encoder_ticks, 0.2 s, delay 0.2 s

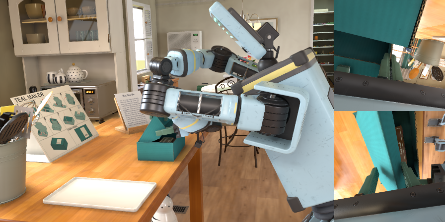R joints 142 4 -105 73 114 -83 -36, 541 24 1065, 10 1 -100, -98 -19 -10, 51. L joints 127 18 -114 132 22 -116 124, 501 101 1022, 95 21 -23, -22 97 -2, 2. Torso joints 410. Base. Camera -121 1285 1365, 44 -88 -19, -90 -43 -5
3663,2094,855,2882,3339,1104,1644,51,3494,2254,746,3545,2297,733,3460,2,410,0,0,2048

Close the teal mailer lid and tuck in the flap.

3659,2094,860,2878,3353,1088,1640,50,3492,2253,748,3545,2299,732,3461,16,410,0,0,2048
